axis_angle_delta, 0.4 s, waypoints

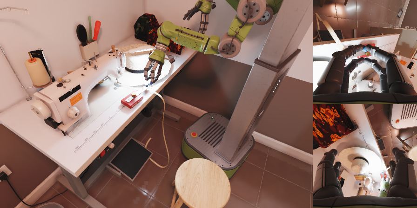R 371 32 1008, 27 21 -94, -96 18 -23, 126, tips 18 -74 147, 18 74 147, -18 74 147, -18 -74 147. L 283 466 865, -19 61 -77, -23 73 64, 3, tips 19 8 145, 18 -10 146, -18 -6 145, -18 5 143. Base. Camera -317 1018 1455, 51 -52 -68, -69 -72 3

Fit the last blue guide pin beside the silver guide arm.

right position: 0.0 0.0 0.0; rotation: 0.60 -0.80 0.01 0.1; ring: 0.0 0.0 0.0
left position: 2.2 0.3 -1.1; rotation: 0.41 0.02 -0.91 17.3; gripper: 0.0; thumb: 0.0 -0.8 -0.3; index: 0.0 1.5 -0.7; middle: 0.0 1.2 -0.5; ring: 0.0 -0.9 -0.4
